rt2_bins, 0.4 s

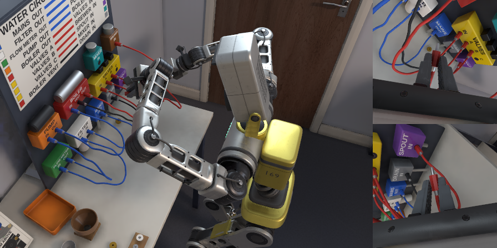R 501 -280 162, 74 24 -62, -37 -63 -68, 13. L 491 -15 314, 64 -7 -76, 44 -78 44, 13. Base. Camera -33 853 1265, 22 -63 -75, -94 -35 2

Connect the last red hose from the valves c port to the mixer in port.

0 157 140 144 162 110 166 255 159 99 142 106 117 91 255 128 128 128
